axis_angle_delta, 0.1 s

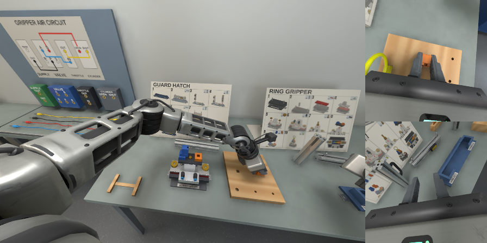R 500 -387 159, 68 -45 -58, -55 -84 0, 32. L 482 -153 55, 18 -62 -76, -96 -27 0, 17. Base. Head 22 38. Camera 120 33 493, 73 30 -61, 38 -92 0

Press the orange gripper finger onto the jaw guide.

left position: 0.1 0.0 0.9; gripper: 0.0
base: 0.0 0.0 0.0
